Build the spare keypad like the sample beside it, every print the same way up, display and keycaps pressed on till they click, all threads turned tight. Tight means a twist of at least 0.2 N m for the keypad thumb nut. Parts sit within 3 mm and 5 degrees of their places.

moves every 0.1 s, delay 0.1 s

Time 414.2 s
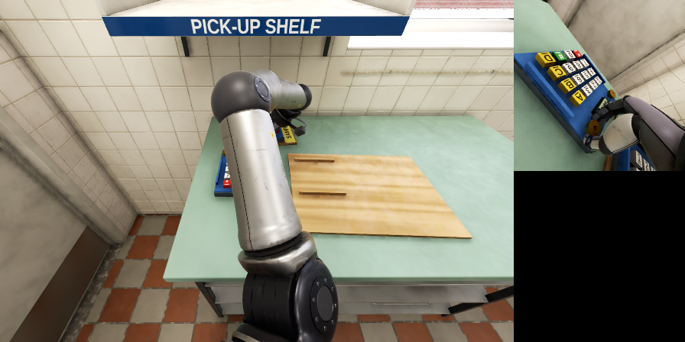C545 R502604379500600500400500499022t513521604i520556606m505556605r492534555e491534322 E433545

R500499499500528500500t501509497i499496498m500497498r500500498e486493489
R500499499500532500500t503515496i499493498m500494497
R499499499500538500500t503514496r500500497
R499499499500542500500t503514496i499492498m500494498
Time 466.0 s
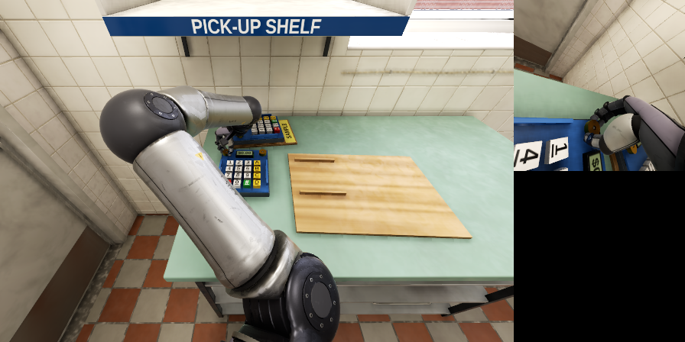C545 R472604379500600500429500570018t512524604i521554606m505554605r492534552e464533302 E433545

R501501500500510500500t503520493i498489496m499491496r500500498
R501501500500510500500t504523491i498487495m499490495r500500498
R501501500500510500500t505525490i497486495m499489495r500501498e491505494
R501501500500510500500
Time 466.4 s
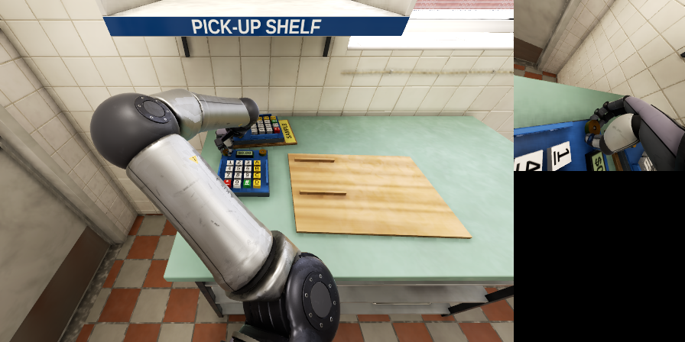C545 R472604379500600500437500577016t511524604i521553605m505553604r492534549e463533300 E433545

R501501500500510500500r500501499
R500501500500511500500r500501499
R500501499500511500500
R500501500501510499500
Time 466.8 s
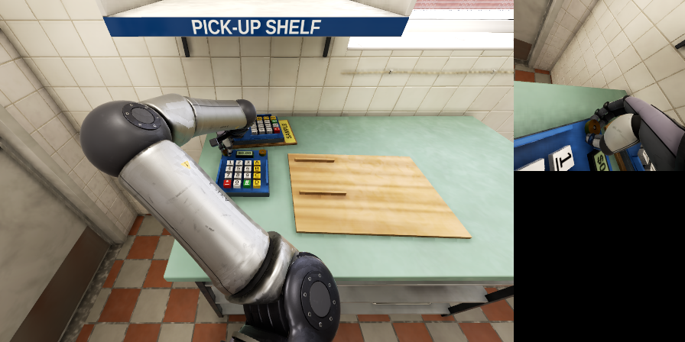C545 R472604379500600500445500584016t510525604i520554605m504553604r492535548e460534298 E433545

R500501500500510500500
R501501500500510500500t509524491r500501499
R501501500500511500500
R501501500500511500500
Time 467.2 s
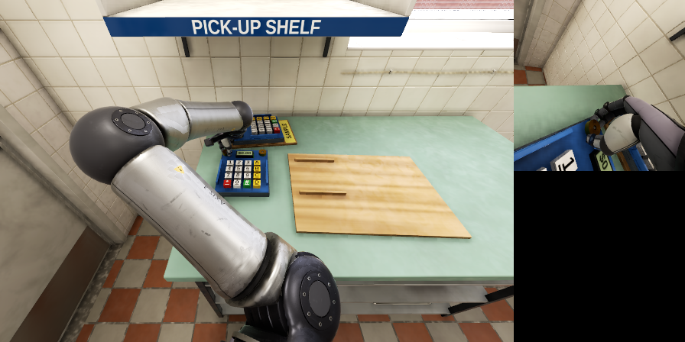C545 R472604380499600500454500589016t509525604i520553605m504553604r492536547e459535296 E433545

R500501499500511499500
R500501499500510500500t511524490
R500501499500510500500
R500501499500510500500
